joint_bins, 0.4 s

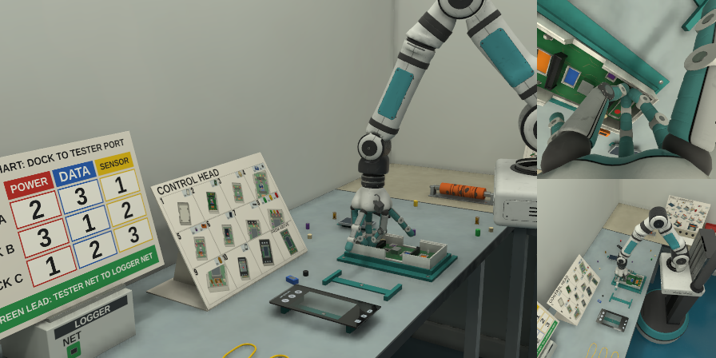R joints -1 28 129 11 22 25, 460 29 50, 2 7 -100, 83 -55 -3, 2, tips 0 -7 147, 113 -36 129, 7 7 148, -7 8 148, -114 -37 128. Torso joints 700. Base. Camera 180 1541 616, 33 -91 -25, -94 -34 -3

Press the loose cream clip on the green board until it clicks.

128 134 127 130 122 126 0 128 130 127 125 129 131 127 127 127 129 126 127 130 129 131 128 128 128 128
